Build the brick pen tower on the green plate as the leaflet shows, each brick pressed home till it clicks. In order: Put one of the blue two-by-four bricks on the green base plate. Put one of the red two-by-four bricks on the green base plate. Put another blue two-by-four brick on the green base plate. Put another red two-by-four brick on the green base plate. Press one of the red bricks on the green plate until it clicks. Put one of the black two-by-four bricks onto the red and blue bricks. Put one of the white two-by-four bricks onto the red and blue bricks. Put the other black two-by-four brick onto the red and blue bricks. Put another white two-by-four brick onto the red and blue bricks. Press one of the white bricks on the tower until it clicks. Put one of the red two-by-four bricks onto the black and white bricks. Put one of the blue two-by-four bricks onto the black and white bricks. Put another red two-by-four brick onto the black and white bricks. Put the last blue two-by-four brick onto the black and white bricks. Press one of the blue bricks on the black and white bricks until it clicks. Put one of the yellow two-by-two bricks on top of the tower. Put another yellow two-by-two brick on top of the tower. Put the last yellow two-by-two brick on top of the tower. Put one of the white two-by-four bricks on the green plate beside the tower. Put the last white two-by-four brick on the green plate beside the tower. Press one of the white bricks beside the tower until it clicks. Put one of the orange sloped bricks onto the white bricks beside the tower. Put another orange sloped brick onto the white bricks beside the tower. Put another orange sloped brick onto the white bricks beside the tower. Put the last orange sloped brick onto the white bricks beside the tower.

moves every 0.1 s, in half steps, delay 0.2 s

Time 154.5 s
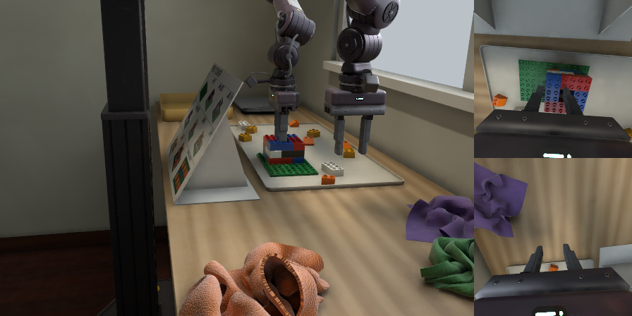C517 R559566483500600500401500486040e518456436 L530577557500600500486500599040e531476625

hold
hold
hold
L498500501
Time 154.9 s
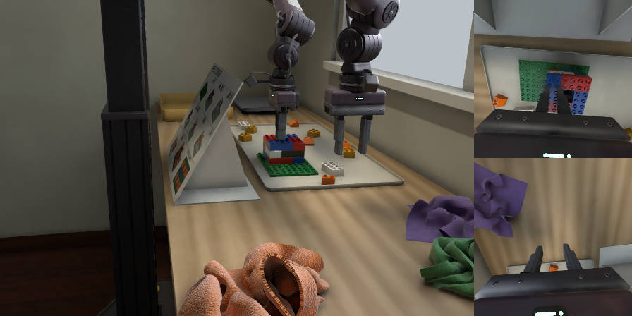C517 R559566483500600500401500486040e518456436 L530577557500600500486500599013e531476625

L498504501
L498510501
L498514501
L498516501
L499522502500500500500
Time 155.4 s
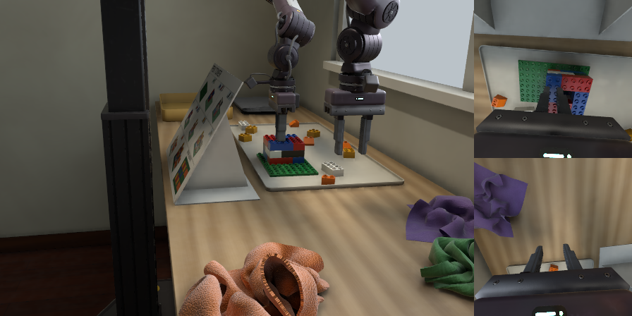C517 R559566483500600500401500486040e518456436 L530578557500600500486500599013e530477624

L499526502
hold
hold
hold
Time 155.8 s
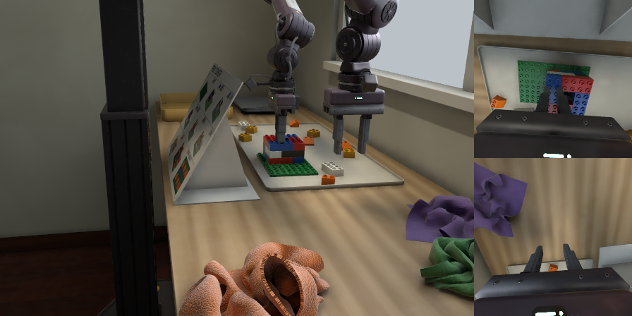C517 R559565483500600500401500486040e518456436 L530579557500600500486500599014e530477624

hold
L499516502
L498502506
L493484519500498500500e503486518
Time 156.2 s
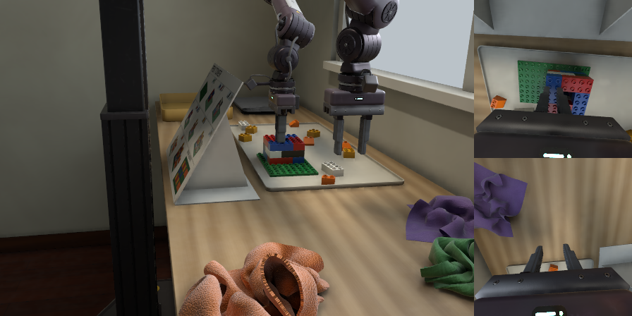C517 R559566483500600500401500486040e519456436 L530579557500600500486500599014e530477624

L485466537500494500532
L474470563500488500500
L468490587501484498500
L465506596500482500500
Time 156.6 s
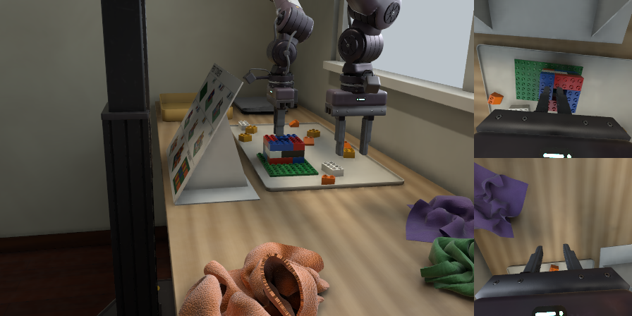C517 R560566483499600500401499486040e518456436 L529575561499600500484500599013e531474628

L465514594500482500500
L465518594500482500500
L466522592500482500500e451484580
L465522594500482500500e446480576
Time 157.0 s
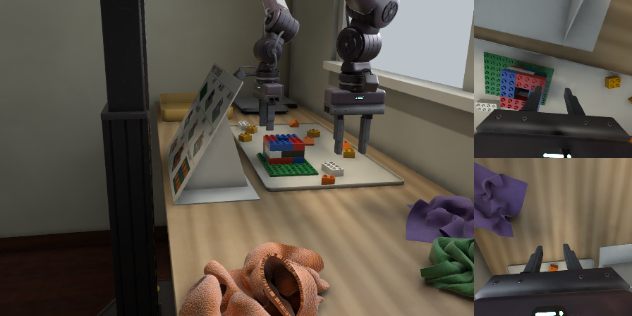C517 R559565483500600500401500486040e518456436 L521576584500600500469500595046e524473648

L465522594500482500500e438482572
L465522594500482500500e434480567
L467520590500484500500e425484562
L472518577500486500500e423490553
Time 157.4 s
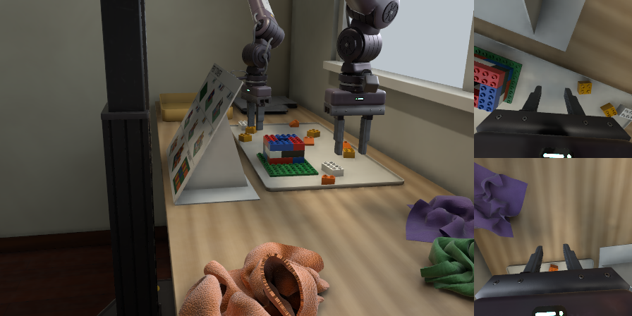C517 R559566483500600500401499486040e518456436 L514580602500600500457500590046e511469665

L477514562500488500500
L484510543500492500500
L489506524500496500500
L495502511
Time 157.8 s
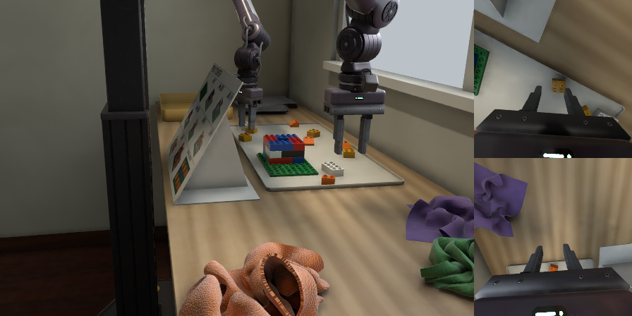C517 R559565484500600500401500486040e518456436 L508584620500600500447500585046e495466677

hold
hold
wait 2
L498508499
L498520499
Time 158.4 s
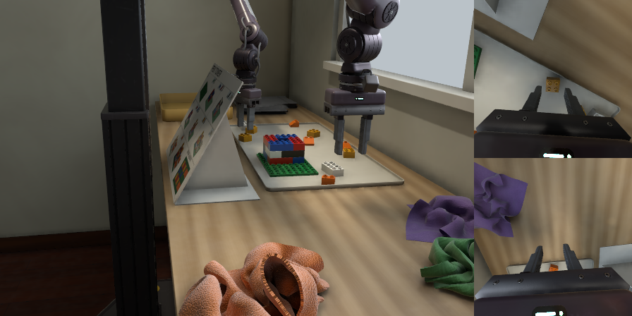C517 R559566483500600500401500486040e518456436 L507585622500600500446500584046e492465678

L498528499
L498530499
L498524501
L499516502
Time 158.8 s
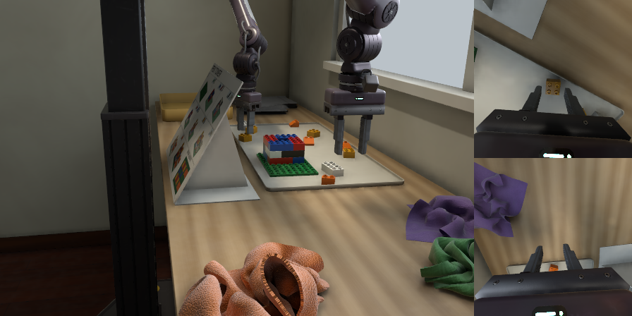C517 R559566483500600500401500486040e518456436 L507589622500600500446500584046e493467677

L498508501
L498502499
hold
L500498500500500500460
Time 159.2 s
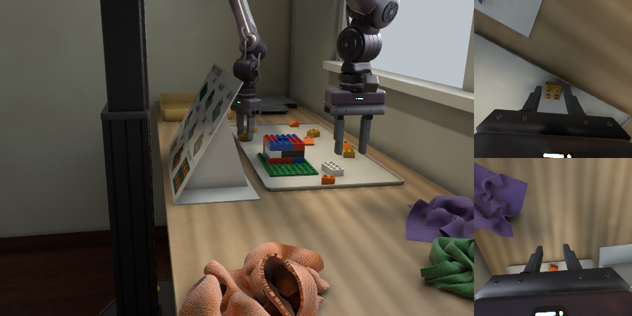C517 R559566483500600500401500486040e518456436 L507593623500600500446500584046e494469676

L500500500500500500460
L498500499499500498460
hold
L498498501500500500500
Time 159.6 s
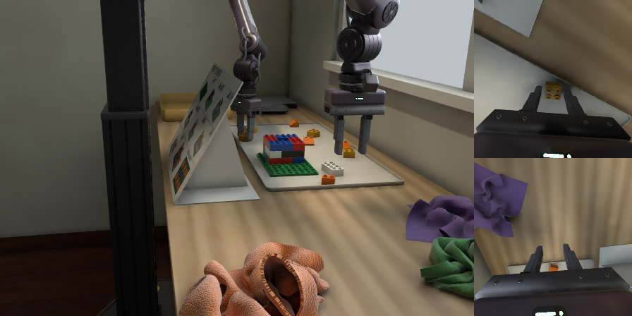C517 R559566483500600500401500486040e518456436 L507593622500600500446500584046e495469675

L499500502500500500467
L499500502500500500500
hold
hold
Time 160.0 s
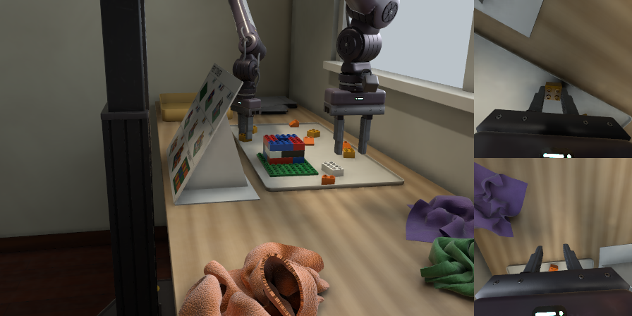C517 R559566483500600500401500486040e518456436 L507593622500600500446500584030e494469676

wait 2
L498486499
L499470498
L506454485500502500500
L515444467500506500500
L530450444502512501500
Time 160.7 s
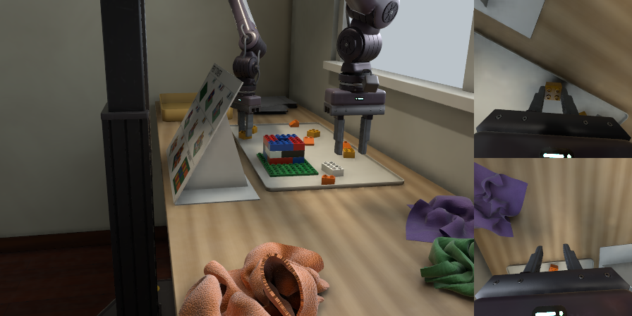C517 R559566483500600500401500486040e518456436 L507590622500600500446500584030e493468677

L542462423502516501500
L548472410500518500500
L549478408500518500500
L549482408500518500500
